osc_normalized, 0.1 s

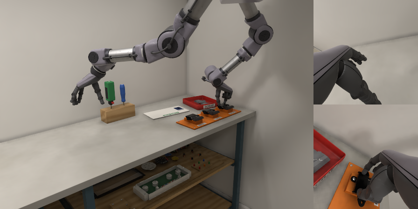R 16 -502 855, 0 -2 -100, -76 -66 1, 23, tips 14 21 124, 23 72 125, 5 45 63, -12 43 56, -28 40 50. L 623 5 996, 0 0 -100, -100 0 0, 96, tips 15 12 123, 26 -105 124, 5 -106 125, -16 -106 122, -40 -102 103. Base. Camera 114 1005 1298, 19 -94 -29, -98 -19 -3

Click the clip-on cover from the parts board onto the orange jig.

[0.000, -0.002, -0.003, 0.000, 0.000, 0.000, 0.85, 0.000, 0.000, 0.000, 0.000, 0.000, 0.000, 0.000, 0.000, 0.000, 0.000, 0.000, 0.000, 0.000, 0.000, 0.000, 0.000, 0.000, 0.000, 0.000, 0.000, 0.000, -1.00, 0.000, 0.000, 0.000, 0.000, 0.000, 0.000, 0.000, 0.000, 0.000, 0.000, 0.000, 0.000, 0.000, 0.000, 0.000, 0.000, 0.000, 0.000]
